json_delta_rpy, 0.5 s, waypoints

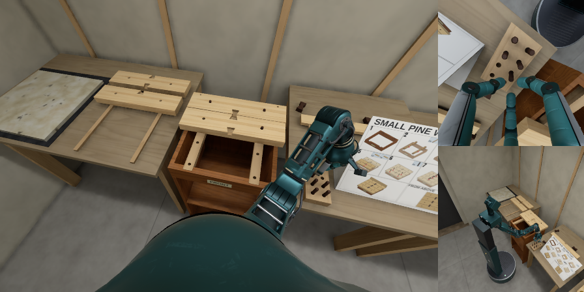R 404 -389 113, 0 0 -100, 22 97 0, 26, tips 0 -21 152, 19 11 152, -18 11 152. Base. Camera 102 -4 698, 58 -3 -82, -6 -100 0

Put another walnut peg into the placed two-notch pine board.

{"arm": {"position": {"x": 1.1, "y": 0.3, "z": -39.3}, "thumb": {"thumb_x": 0.0, "thumb_y": 0.3, "thumb_z": 0.0}, "index": {"index_x": -0.1, "index_y": 0.4, "index_z": 0.0}, "middle": {"middle_x": 0.1, "middle_y": -0.5, "middle_z": -0.4}}}
